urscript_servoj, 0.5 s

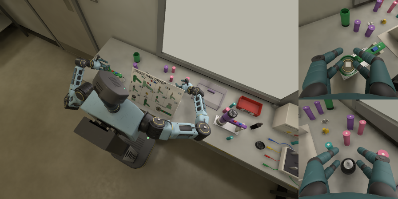R joints 51 63 -69 88 -58 39 -154, 561 -220 886, 40 69 -60, 86 -50 0, 42, tips 19 -29 131, 19 29 131, -19 29 131, -19 -29 131. L joints -26 34 44 125 -104 80 -126, 405 392 952, 63 -36 -69, -50 -86 0, 23, tips 19 19 131, 19 -20 131, -19 -20 131, -19 19 131. Torso joints 699. Base. Camera -107 -314 1997, 35 21 -91, 47 -88 -2
servoj([0.8962, 1.0950, -1.2035, 1.5349, -1.0193, 0.6805, -2.6936]) # right
rq_move(159) # right
set_thumb([0.019, -0.029, 0.131]) # right
set_index([0.019, 0.029, 0.131]) # right
set_middle([-0.019, 0.029, 0.131]) # right
set_ring([-0.019, -0.029, 0.131]) # right
servoj([-0.4542, 0.5878, 0.7648, 2.1860, -1.8082, 1.3877, -2.1936]) # left
rq_move(203) # left
set_thumb([0.019, 0.019, 0.131]) # left
set_index([0.019, -0.020, 0.131]) # left
set_middle([-0.019, -0.020, 0.131]) # left
set_ring([-0.019, 0.019, 0.131]) # left
set_torso([0.699])
set_base([0.000, 0.000, 0.0000])

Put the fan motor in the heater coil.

servoj([0.8671, 1.0728, -1.2019, 1.5066, -1.0126, 0.6649, -2.7297]) # right
rq_move(158) # right
set_middle([-0.019, -0.019, 0.131]) # left
set_base([0.000, 0.000, -0.0003])
